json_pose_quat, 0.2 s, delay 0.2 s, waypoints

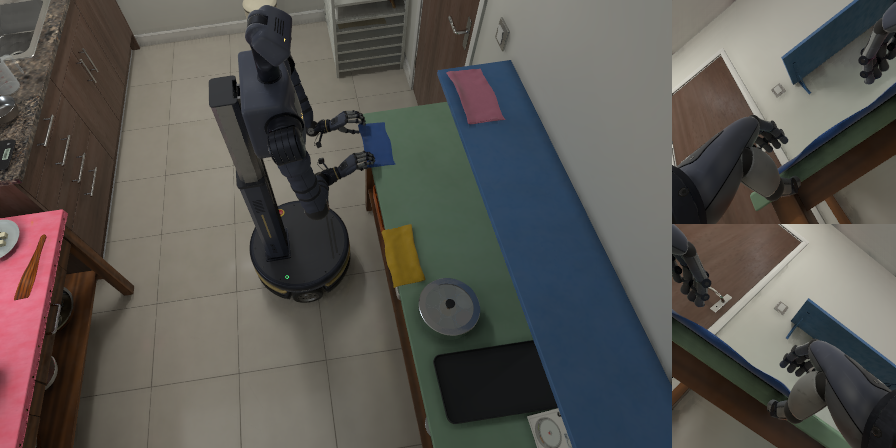R 379 39 794, 91 11 -41, 40 10 91, 53, tips 14 13 125, 21 81 126, 4 81 126, -13 81 121, -28 84 109. L 380 242 794, 90 -13 -41, -40 10 -91, 53, tips 15 -13 124, 21 -81 125, 4 -81 125, -13 -81 122, -28 -83 110. Base. Camera 143 -1172 2378, 3 51 -86, 99 -15 -6
{"right": {"position": [0.379, 0.039, 0.794], "rotation": [0.370, 0.539, 0.644, 0.398], "gripper": 0.053, "thumb": [0.014, 0.013, 0.125], "index": [0.021, 0.081, 0.126], "middle": [0.004, 0.081, 0.126], "ring": [-0.013, 0.081, 0.121], "little": [-0.028, 0.084, 0.109]}, "left": {"position": [0.380, 0.242, 0.794], "rotation": [0.365, -0.538, 0.644, -0.403], "gripper": 0.053, "thumb": [0.015, -0.013, 0.124], "index": [0.021, -0.081, 0.125], "middle": [0.004, -0.081, 0.125], "ring": [-0.013, -0.081, 0.122], "little": [-0.028, -0.083, 0.110]}, "base": [0.000, 0.000, 0.000]}

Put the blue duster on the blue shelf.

{"right": {"position": [0.382, 0.041, 0.793], "rotation": [0.366, 0.542, 0.645, 0.395], "gripper": 0.043, "thumb": [0.015, 0.018, 0.124], "index": [0.021, 0.078, 0.125], "middle": [0.004, 0.079, 0.125], "ring": [-0.013, 0.076, 0.122], "little": [-0.028, 0.079, 0.109]}, "left": {"position": [0.383, 0.239, 0.793], "rotation": [0.364, -0.538, 0.644, -0.403], "gripper": 0.043, "thumb": [0.015, -0.020, 0.124], "index": [0.021, -0.076, 0.125], "middle": [0.004, -0.078, 0.125], "ring": [-0.013, -0.076, 0.122], "little": [-0.028, -0.078, 0.110]}}
